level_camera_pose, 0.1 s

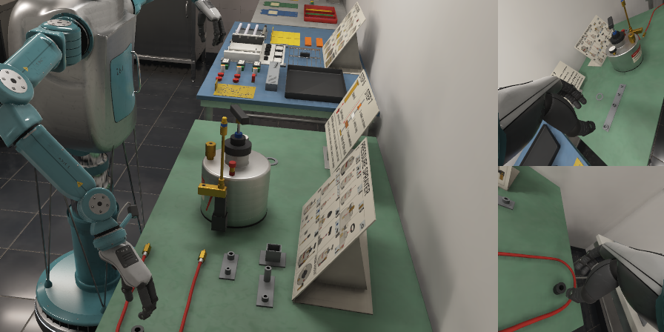R -182 772 795, 0 100 0, 71 0 -71, 42, tips 15 18 125, 24 75 126, 6 76 125. L -107 484 1786, 0 100 0, -81 0 58, 39, tips 15 -20 124, 23 -74 126, 6 -74 125. Base. Camera 868, 3 48 88, 100 -6 0
R455693449500600500571500429042t500500500i500500500m500500500 L473621697500600500419500558039t500500500i500500500m500500500 B500500500

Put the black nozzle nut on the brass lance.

R455699449500600500570500429042 L473621697500600500419500558040
